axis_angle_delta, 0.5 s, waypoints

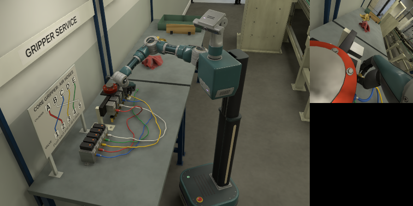R 496 -360 116, 2 -3 -100, -63 -78 1, 8, tips 15 36 124, 24 60 126, 5 59 126, -10 43 56, -22 42 51. Base. Camera 726 1212 1164, -21 -79 -58, -96 28 -4

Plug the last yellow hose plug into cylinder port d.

position: 1.1 -0.3 0.2; rotation: -0.35 -0.80 -0.49 2.5; gripper: 0.0; thumb: 0.3 2.7 -1.2; index: -0.3 -1.5 -0.6; middle: 0.0 -1.4 -0.7; ring: 0.0 0.0 0.0; little: 0.1 -0.1 0.1
base: 0.0 0.0 0.0
